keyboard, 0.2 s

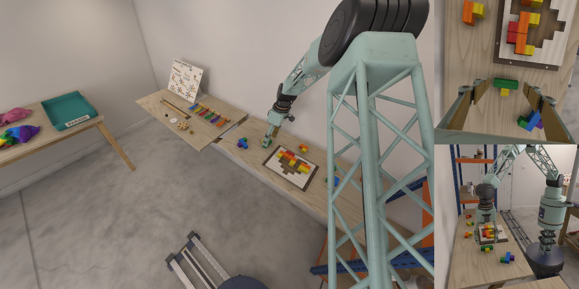R 357 725 715, 0 100 0, -69 0 -73, 101. Base. Camera 790, 0 74 68, 100 0 0

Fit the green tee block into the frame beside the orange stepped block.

> f8 w1
